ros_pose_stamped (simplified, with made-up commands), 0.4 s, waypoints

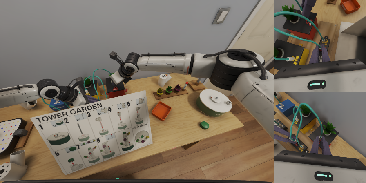R 595 136 155, 40 46 -79, 76 -65 0, 12. L 487 219 91, 34 -42 -84, -78 -62 0, 12. Base. Head 0 49. Camera 148 0 580, 66 0 -75, 0 -100 0
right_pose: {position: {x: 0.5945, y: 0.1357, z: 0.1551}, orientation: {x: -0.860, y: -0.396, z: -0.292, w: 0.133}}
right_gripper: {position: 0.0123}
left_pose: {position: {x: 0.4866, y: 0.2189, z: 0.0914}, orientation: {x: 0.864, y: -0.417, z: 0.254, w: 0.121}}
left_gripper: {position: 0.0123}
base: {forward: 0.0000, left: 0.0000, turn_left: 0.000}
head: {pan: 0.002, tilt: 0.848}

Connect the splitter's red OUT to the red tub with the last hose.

right_pose: {position: {x: 0.5941, y: 0.1368, z: 0.1414}, orientation: {x: -0.861, y: -0.396, z: -0.292, w: 0.131}}
right_gripper: {position: 0.0003}
left_pose: {position: {x: 0.4859, y: 0.2183, z: 0.0776}, orientation: {x: 0.864, y: -0.417, z: 0.255, w: 0.121}}
left_gripper: {position: 0.0002}
base: {forward: 0.0000, left: 0.0000, turn_left: -0.001}
